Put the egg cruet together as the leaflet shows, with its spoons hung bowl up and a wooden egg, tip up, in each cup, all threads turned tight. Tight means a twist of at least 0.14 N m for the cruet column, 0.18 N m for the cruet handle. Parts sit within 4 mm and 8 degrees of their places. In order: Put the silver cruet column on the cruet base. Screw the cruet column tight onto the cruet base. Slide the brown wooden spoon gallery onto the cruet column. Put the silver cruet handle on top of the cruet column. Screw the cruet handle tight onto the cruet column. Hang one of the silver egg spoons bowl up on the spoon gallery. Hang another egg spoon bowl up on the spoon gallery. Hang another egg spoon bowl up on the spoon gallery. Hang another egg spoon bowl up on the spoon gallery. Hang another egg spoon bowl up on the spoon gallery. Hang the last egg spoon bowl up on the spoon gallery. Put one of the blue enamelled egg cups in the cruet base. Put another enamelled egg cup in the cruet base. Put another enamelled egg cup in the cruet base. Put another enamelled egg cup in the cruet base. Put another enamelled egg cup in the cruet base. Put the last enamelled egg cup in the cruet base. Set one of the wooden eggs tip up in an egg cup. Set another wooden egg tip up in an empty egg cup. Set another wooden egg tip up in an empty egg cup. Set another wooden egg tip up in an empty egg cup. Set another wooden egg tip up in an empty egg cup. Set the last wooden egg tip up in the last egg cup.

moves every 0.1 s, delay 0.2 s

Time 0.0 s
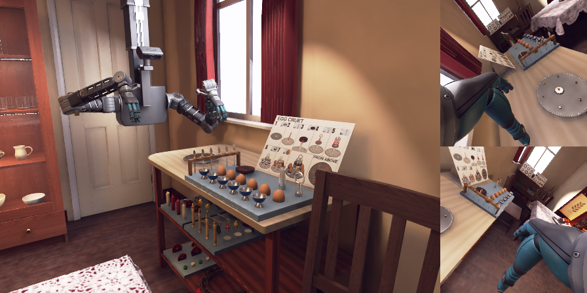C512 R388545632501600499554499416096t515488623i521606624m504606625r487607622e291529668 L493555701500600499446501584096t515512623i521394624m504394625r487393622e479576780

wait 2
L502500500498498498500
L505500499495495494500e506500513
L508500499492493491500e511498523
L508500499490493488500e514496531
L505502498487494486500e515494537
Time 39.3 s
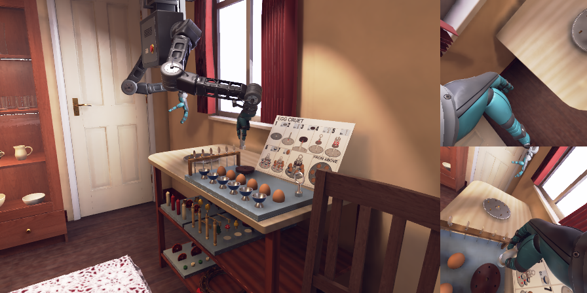C512 R523563591500600500476500597016t515527625i524558625m505557625r490543556e448495580 L424558761434571476435430469096t515512623i521394624m504394625r487393622e351507750

R489494521501481500500
R488494521500481501500
R488494520500481501500
R489494520500481500500
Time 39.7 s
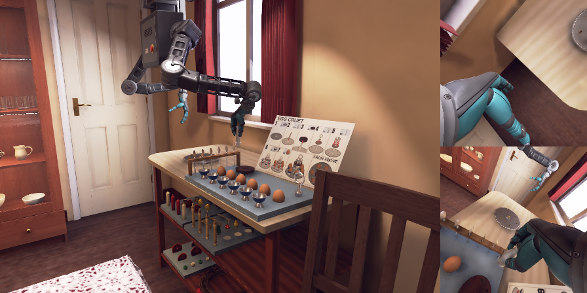C512 R518560600501600500451500587016t515527625i524558625m505557625r490543556e448493578 L424558761434571476435430469096t515512623i521394624m504394625r487393622e351507750

R488494520500480500500
R488495521501480500500
R488495521501481501500
R488495521500481501500
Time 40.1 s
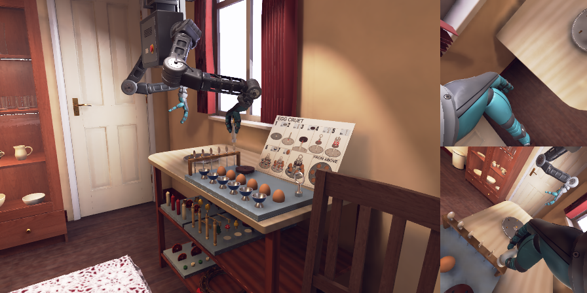C512 R514558608500600499428501570016t515527625i524558625m505557625r490543556e450490575 L424558761434571476435430469096t515512623i521394624m504394625r487393622e351507750

R489495521500481500500t499514496m500490495e514493494
R489496521500481500500e520485489
R488497521501481500500e523486491
R488498520501482500500
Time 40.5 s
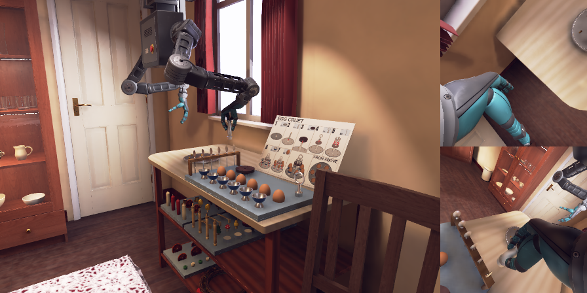C512 R509556617500600500412500547016t515527625i524558625m506557625r490543556e455488573 L424558761434571476435430469096t515512623i521394624m504394625r487393622e351507750

R489501517501487500500
R492502513500493500500
R496501507
R499500503
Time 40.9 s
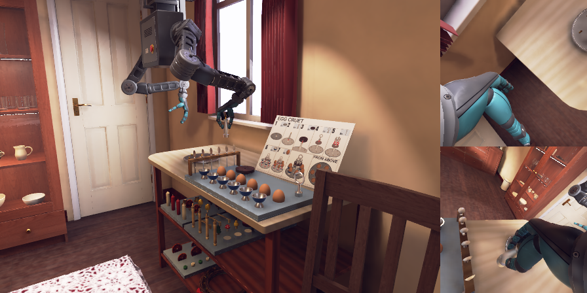C512 R504556626500600500403500524016t515526624i524558625m506557625r490543556e462485571 L424558761434571476435430469096t515512623i521394624m504394625r487393622e351507750

hold
hold
B500500499
B500498492
B500496478
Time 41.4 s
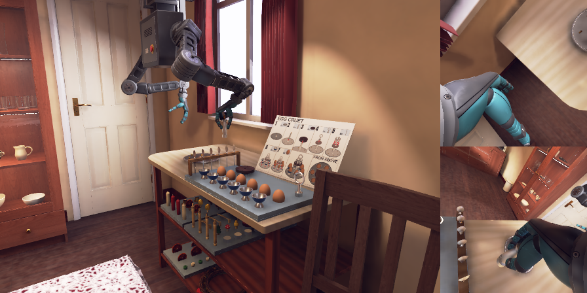C512 R503556628500600500402501522016t515526624i524558625m506557625r490543556e463485571 L424558761434571476435430469096t515512623i521394624m504394625r487393622e351507750

B500493461
B501491447
B502489436
B502488429
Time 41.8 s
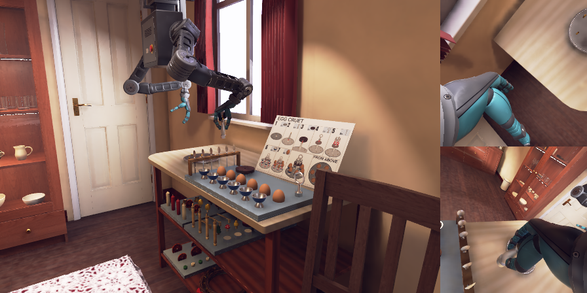C512 R500556622500600500404500528016t515526624i524558625m506557625r490543556e457485568 L429557759433571480434430473096t515512623i521394624m504394625r487393622e355507753

B502487427
B503488429
B504489435
B504491445
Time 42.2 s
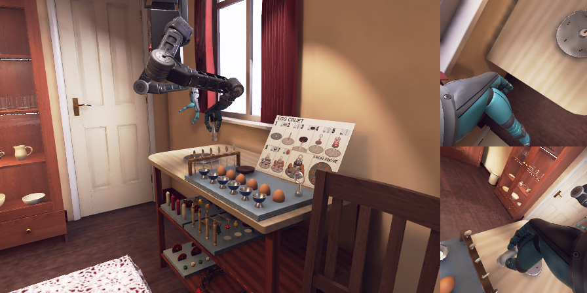C512 R488556603500600500411500546016t515526624i524558625m506557625r490543556e435485559 L445558752430571493430430487096t515512623i521394624m504394625r487393622e372507761

B503493458
B502496473
hold
hold
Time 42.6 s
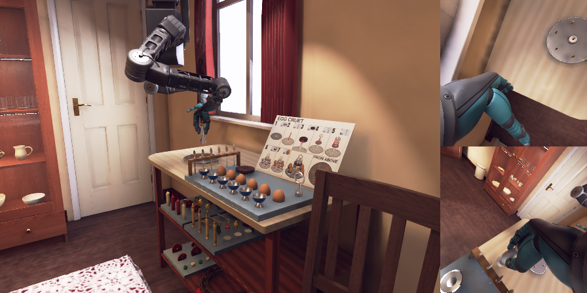C512 R477556590501600500420501560016t515526624i524558625m506557625r490543556e417485556 L458558744430571505429430498096t515512623i521394624m504394625r487393622e388507765

hold
hold
hold
R500500500
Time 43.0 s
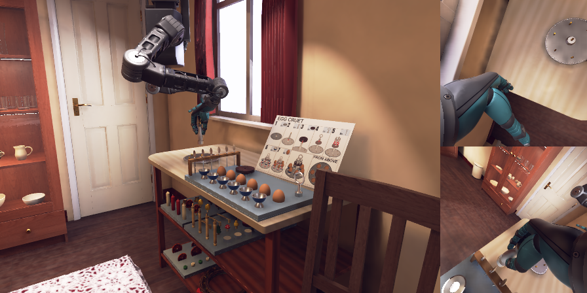C512 R475556589500600500421500561016t515526624i524558625m506557625r490543556e415485555 L460558744430571506429430500096t515512623i521394624m504394625r487393622e389507765

R500503500e500503500 L500503500e500503500
R500506500e500506500 L500507500e500507500
R500505500e500507500 L500507500e500507500
R500502500
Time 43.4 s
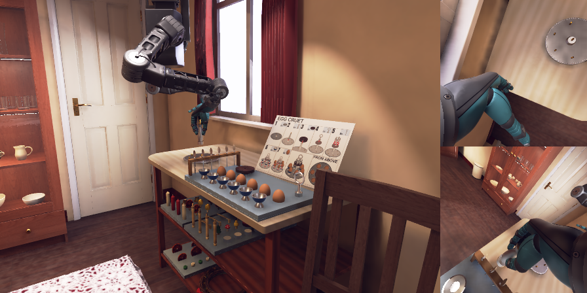C512 R475557589500600500421501561016t515526624i524558625m506557625r490543556e415485555 L460558744430571506428430500096t515512623i521394624m504394625r487393622e389507765

Rt501514496i499496499m500489494
hold
L500500500
hold
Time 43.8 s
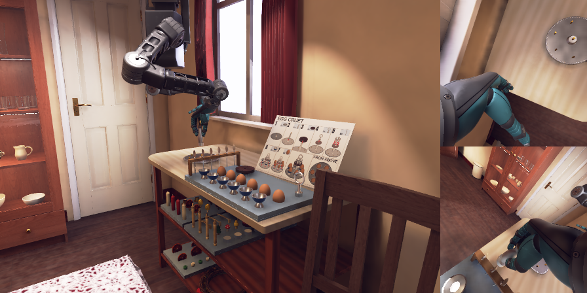C512 R475558589500600500421500561017t515526624i524558625m507557625r490543556e415487555 L460560744430571506428430500096t515512623i521394624m504394625r487393622e389509765

R500500503500499500500
R499500508500498500500
R499502514500494500500e509500496
R498504519500487500500e521495490
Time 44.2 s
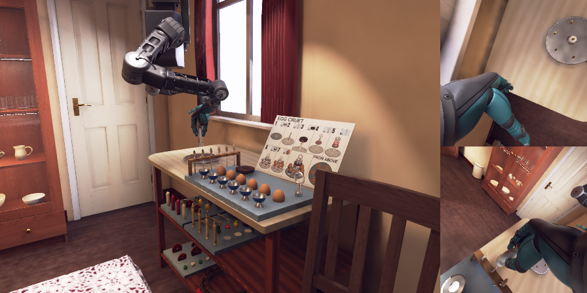C512 R475559590500600500421500561017t516526624i524558625m507557625r490543556e415487555 L460560744430571506428430500096t515512623i521394624m504394625r487393622e389509765

R498506522500482500500e528496489
R498506523500481500500e527502495
R498507523501481500500
R498506523501481500500e525510502
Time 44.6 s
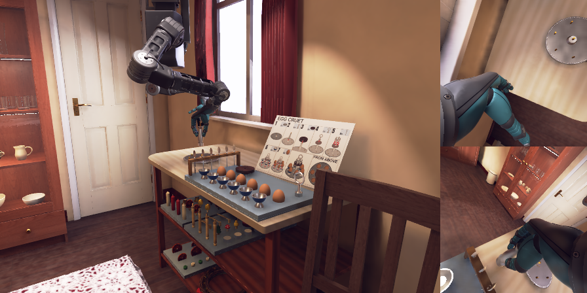C512 R474560597500600499412501547017t516526624i524558625m507557625r490543556e422486552 L460560744430571506428430500096t515512623i521394624m504394625r487393622e389509765

R498506523500481500500e526510503
R498506522500481500500e523513507
R498507523501481500500e524514509
R497507524501481500500e527512508
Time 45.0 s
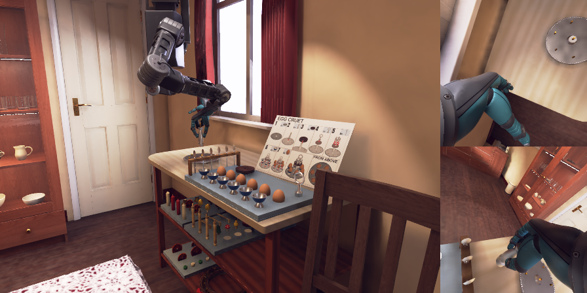C512 R474563607500600499402501521017t516526624i524558625m507557625r490543556e433490553 L460560744430571506428430500096t515512623i521394624m504394625r487393622e389509765

R498506523500481500500e529511509
R498507523500481500500e529511511
R498507523500481500500e529511513
R498507522500481500500e529510515
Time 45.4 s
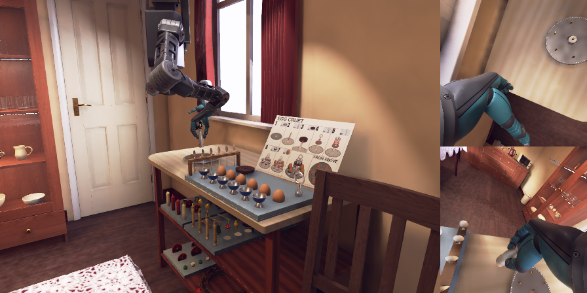C512 R473567617501600500400500490017t516526624i524558625m507557625r490543556e443496556 L460560744430571506428430500096t515512623i521394624m504394625r487393622e389509765

R497506523501480500500e529510517
R497507523501480501500e529510518
R498507523500481500500e530509520
R498507523500481500500e531507522
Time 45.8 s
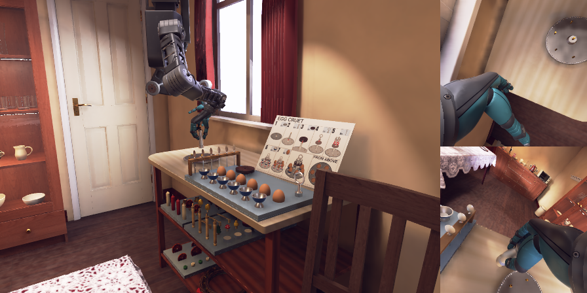C512 R472570627501600500407501462017t516526624i524558625m507557625r490543556e456500562 L460560744430571506428430500096t515512623i521394624m504394625r487393622e389509765

R498506523500481500500e532505523
R498506523500481500500e532504525
R498507523500481500500e532503527
R497507523501481501500e532502529
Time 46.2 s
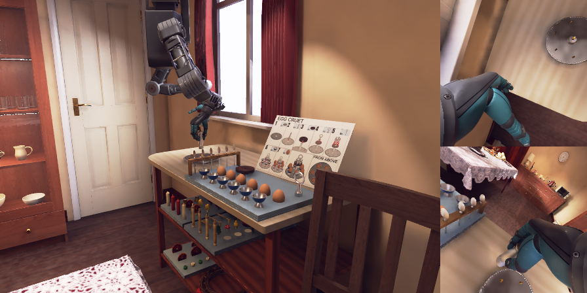C512 R472573635500600500419500441017t516526624i524558625m507557625r490543556e469504571 L460560744430571506428430500096t515512623i521394624m504394625r487393622e389509765

R497507523501481501500e532500531
R498506522500481500500e531497534
R498506522500481500500e530495537
R498507523500481500500e529494540
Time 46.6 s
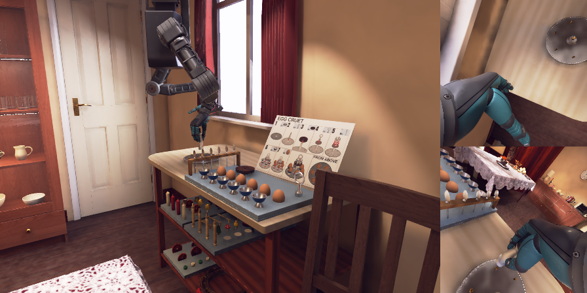C512 R471576646500600500441500419017t516526624i524558625m507557625r490543556e483504583 L460560744430571506428430500096t515512623i521394624m504394625r487393622e389509765

R498507523500481500500e527493542
R498507523500481500500e524490544
R498507522500481500500e520490545
R498509522500481500500e513493542
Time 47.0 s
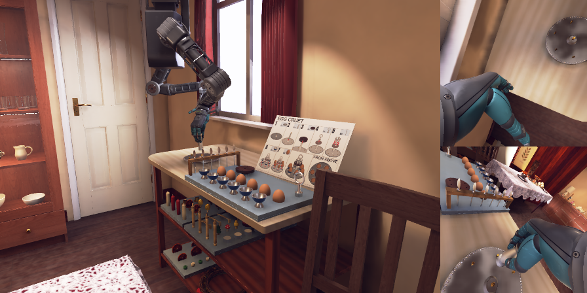C512 R470579656500600500466500406017t516526624i524558625m507557625r490543556e495502599 L460560744430571506428430500096t515512623i521394624m504394625r487393622e389509765

R498510519501484501500t499514496i499497499e505499533
R498510514501489501500
R499508508500494500500
R499504504
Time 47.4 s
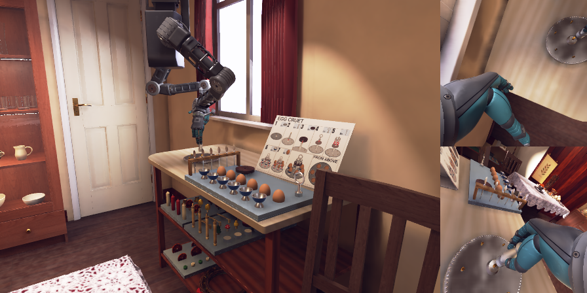C512 R470583664500600500490500400017t516526624i524558625m507557625r490543556e501500616 L460560744430571506428430500096t515512623i521394624m504394625r487393622e389509765

hold
hold
R503501500
R504503500
R504506500
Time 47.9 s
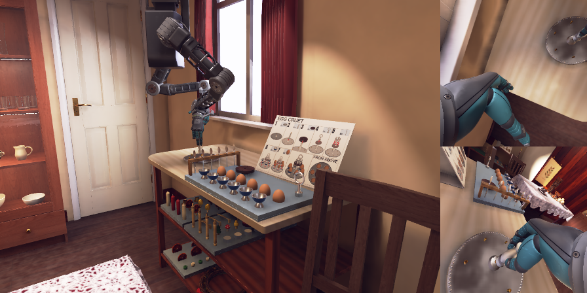C512 R469585666500600500494500400017t516526624i524559625m507557625r490543556e500500619 L460560744430571506428430500096t515512623i521394624m504394625r487393622e389509765

R502508500
R501508500
R501506500
R500503500
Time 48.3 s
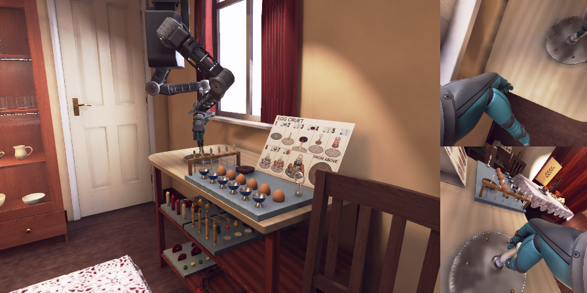C512 R471588666500600500493500400017t516526624i524559625m507557625r490543556e500501619 L460560744430571506428430500096t515512623i521394624m504394625r487393622e389509765

hold
hold
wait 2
R499500500500512500500
R499500500500525500500
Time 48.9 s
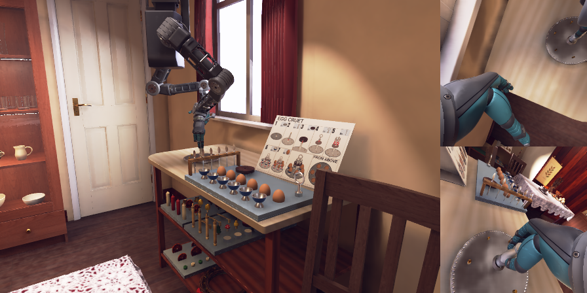C512 R471589666500600500493500400017t516526624i524558625m507557625r490543556e500501620 L460560744430571506428430500096t515512623i521394624m504394625r487393622e389509765

R498500500501538500500
R498500500500547500500
R498500500500552500500
R498500501500553500500
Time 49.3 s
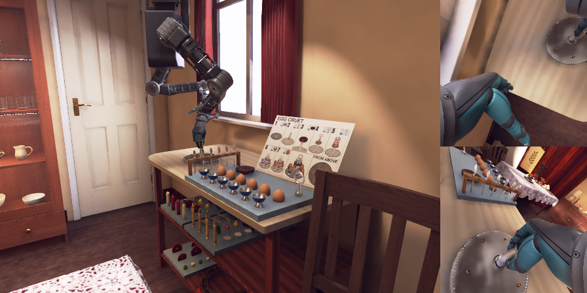C512 R471589666500600500463500407017t515526624i524558625m507557625r490543556e497503614 L460560744430571506428430500096t515512623i521394624m504394625r487393622e389509765

R498500501500553500500
R499500500500552501500t502515497m498490495
R499500500501552500500
R499500500500553500500
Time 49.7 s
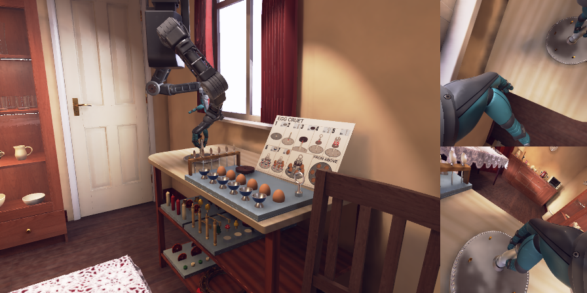C512 R470589666500600500414500450017t514525624i524558625m507557625r490543556e491506600 L460560744430571506428430500096t515512623i521394624m504394625r487393622e389509765

R499500500500553500500e473495458
R499500500500553500500
R499500500500552500500
R499500499500552500500
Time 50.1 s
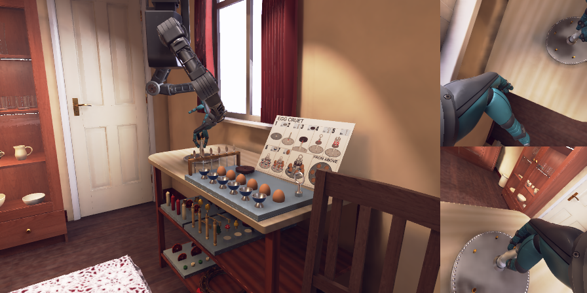C512 R471589667500600500403500523017t514525624i524558625m506556625r490543556e480506583 L460560744430571506428430500096t515512623i521394624m504394625r487393622e389509765

R499500499500553500500
R499500499501553500500
R498500499501549500500
R498500500500545500500
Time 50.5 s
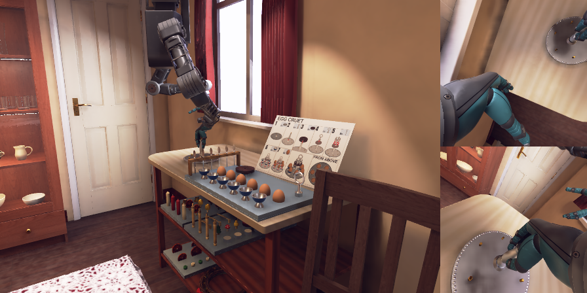C512 R471589667500600500454500589017t513526624i524558625m505557625r490543556e465504569 L460560744430571506428430500096t515512623i521394624m504394625r487393622e389508765

R498499500500543500500t504514496
R497500499500543500500e430508508
R497500500499543500500e433507515
R497499501499544500500
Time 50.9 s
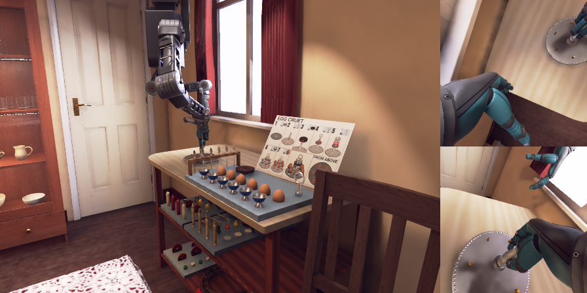C512 R472589667499600501519499598016t514526624i524558625m505557625r490543556e442505565 L460560744430571506428430500096t515512623i521394624m504394625r487393622e389509765

R498499501500545499500e416503544
R497499500499541500500
R497499500499534500500
R497499501499522500500
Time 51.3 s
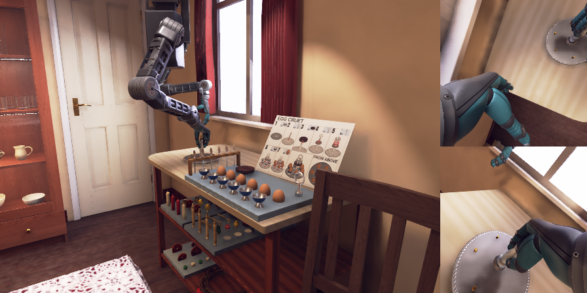C512 R473590667500600501567499574016t515527624i524559625m505558625r490543556e413507577 L460560743430571506428430500096t515512623i521394624m504394625r487393622e389509765

R497500501499511500500t502511498m500490495
R497500501499504500500t501504499i500498499m500495498
R497500501499503500500t500499500i500501500m500501500
Rt500497500i500502500m500503500
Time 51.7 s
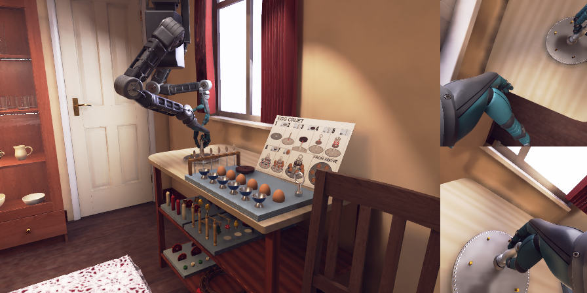C512 R472590666500600501592500540016t515528624i524560625m505558626r490543556e395506592 L460560744430571506428430500096t515512623i521394624m504394625r487393622e389509765

Rt500495500i500504500m500504500
Rt500493500i500511499m500512499r500499504
Rt500497500i500512499m500513499r500498506
Ri499506500m501509499r500498507
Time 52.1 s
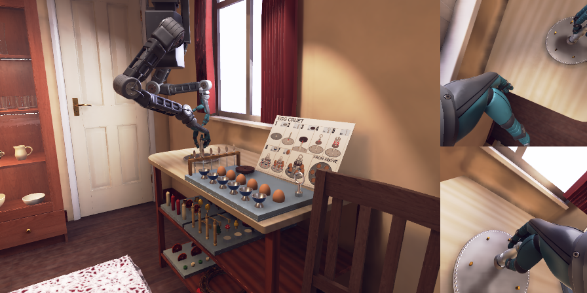C512 R472590666500600500593500537021t515526624i524562626m505561626r490543556e394505594 L460560744430571506428430500096t515512623i521394624m504394625r487393622e389509765

Rt500501500m501501500r500499505
R501499501r500500504
Ri500499500
hold
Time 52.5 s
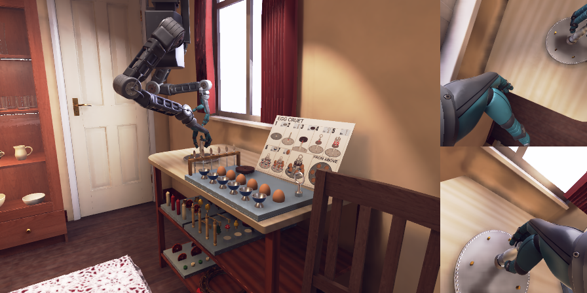C512 R472590666500600500593500537036t515522624i523572625m506573625r490540563e394505594 L460560744430571506428430500096t515512623i521394624m504394625r487393622e389509765

Rr500500501
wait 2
R500500501500488500500
R500500502501474500500
R501500500501462500500
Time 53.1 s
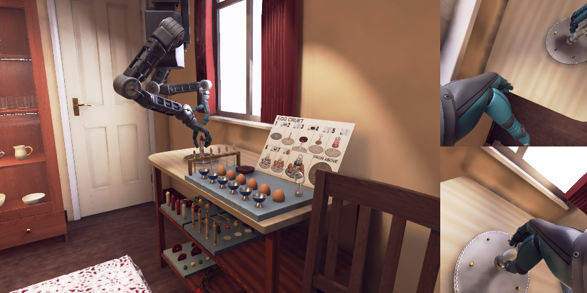C512 R472589667500600500593500537035t515522624i523572625m506572625r490541566e394505594 L460560744430571506428430500096t515512623i521394624m504394625r487393622e389509765

R499500500500455500500
R499500499500452500500e583496456
R499501498500452501500e571494473
R499501499501453501500e561496486
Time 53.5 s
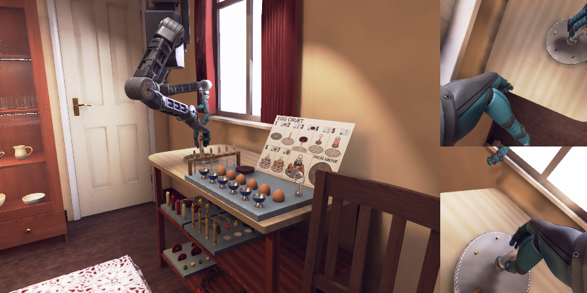C512 R472589668501600500565500576035t515522624i523571625m506572625r490541566e417508574 L460560744430571506428430500096t515512623i521394624m504394625r487393622e389509765

R499500499501453501500e562496493
R499499499501452500500
R500500499500449500500
R499501499500446501500e554502521
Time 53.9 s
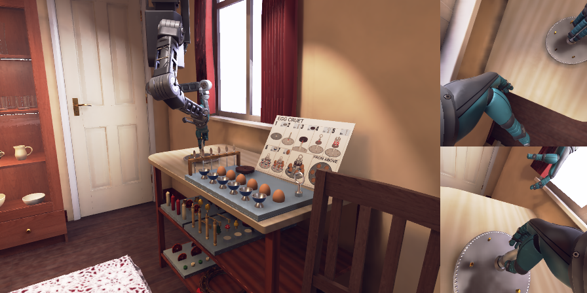C512 R471590667500600500503500600035t515522624i523571625m506572625r490541566e444506566 L460560744430571506428430500096t515512623i521394624m504394625r487393622e389509765

R499500500500444501500
R498499500500443501500
R500499499500443501500
R500500499500443501500
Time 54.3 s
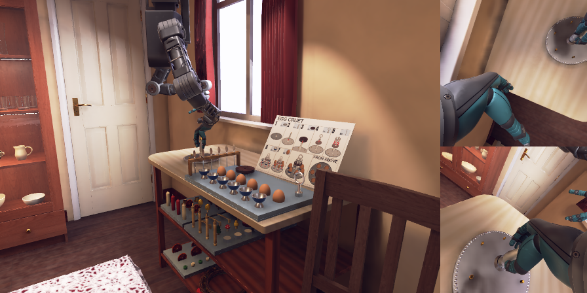C512 R471590667501600500434501575035t515522624i523571625m506572625r490541566e466506572 L460560744430571506428430500096t515512623i521394624m504394625r487393622e389509765

R500500499500443501500
R500500499500443500500
R501499499500443500500e530497546
R501499499499443500500
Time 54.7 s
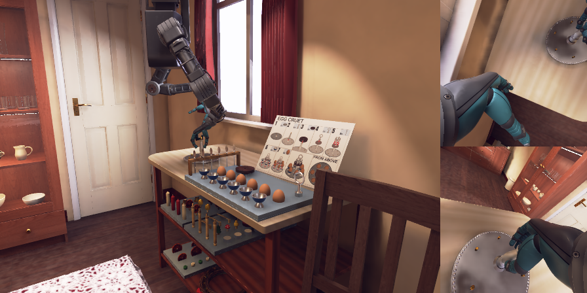C512 R470590666500600501401500514035t515522624i523571625m506572625r490541566e481508588 L460560744430571506428430500096t515512623i521394624m504394625r487393622e389509765

R502500499499443500500
R501500500500443499500
R501500500500443499500
R502499500500444499500t500504500i500496500m500496500
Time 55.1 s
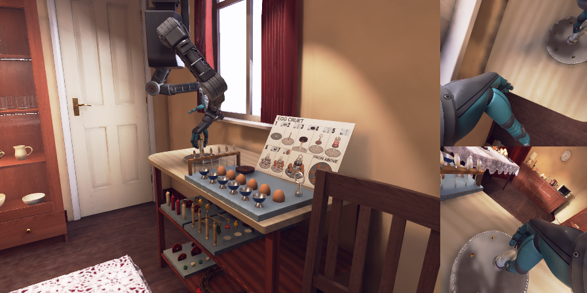C512 R471589666500600501428500430035t515522624i523571625m506572625r490541566e492507605 L460560744430571506428430500096t515512623i521394624m504394625r487393622e389509765

R502500500499453500500
R501500500499464500500t500504500i500496500m500495500
R501500500500479500500t500504500i500496500m500495500
Rt499498500i500496500m500496500
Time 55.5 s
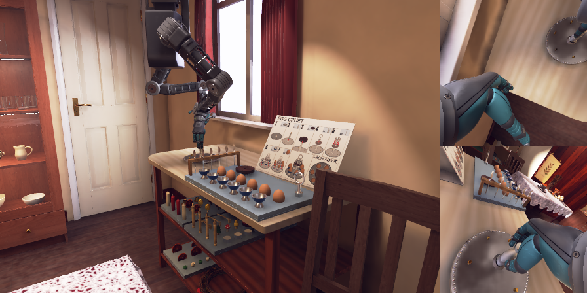C512 R471589666500600500497500400029t515524624i523569625m506569625r490541566e498503618 L460560744430571506428430500096t515512623i521394624m504394625r487393622e389509765

Ri500496500m500495500
Ri500496500m500495500
Ri500495500m500495500
Ri500495500m500495500
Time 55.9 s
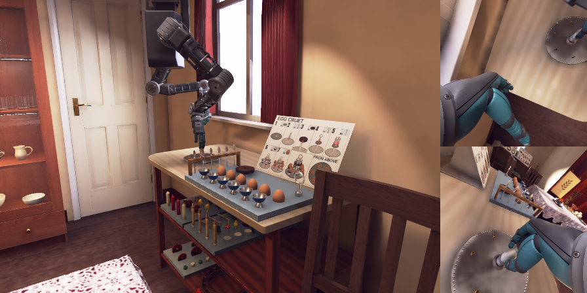C512 R471589666500600500516500401025t515524624i523564625m506563625r490541566e499502621 L460560744430571506428430500096t515512623i521394624m504394625r487393622e389509765

Ri500495500m500495500
R500500500500501500500i500501500m500498500
R499500501500511500500t501506499i500498499m500499499
R499500501500524500500t501511498i499496498m499497498r500500497
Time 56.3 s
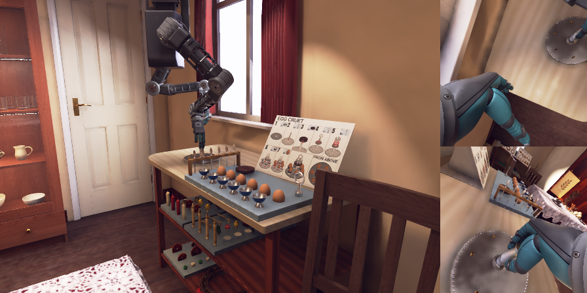C512 R471589665500600500516500401021t515523624i524560626m507558625r490541566e499502621 L460560744430571506428430500096t515512623i521394624m504394625r487393622e389509765

R498500501500538500500t501511498i499495498
R498500500500549500500t501509499m500496498r500500497e490508476
R498500500500554500500t502509498i499493498m500494498r500500497
R498500500500555501500t502511498
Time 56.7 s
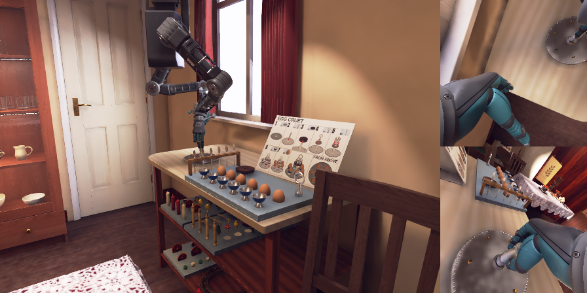C512 R471589666500600500484500401017t514526624i524559625m506557625r490541564e497504616 L460560744430571506428430500096t515512623i521394624m504394625r487393622e389509765

R498501500500556501500t502513497i499493498m500494497r500500497
R499501501500556500500t503514496r500500497
R499501501499555500500
R499501500500555501500m499494497r500501497
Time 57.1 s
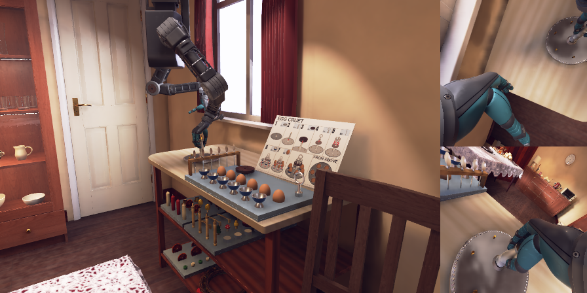C512 R471589666500600500419500442016t514526624i524558625m506556625r490541560e491507603 L460560744430571506428430500096t515512623i521394624m504394625r487393622e389509765

R499500500500555500500t504514497
R499500500500555500500
R499500500500555500500t505514497r500501499
R499500500500556500500
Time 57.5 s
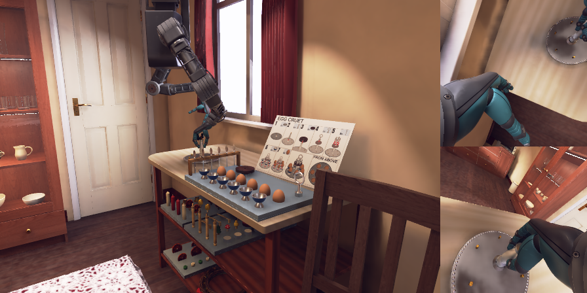C512 R471589667500600500402500518016t513526624i524557625m506557625r490541557e480508586 L460560744430571506428430500096t515512623i521394624m504394625r487393622e389509765

R499501499500556500500
R498500499501555500500
R498500499501552500500
R498500500500548500500
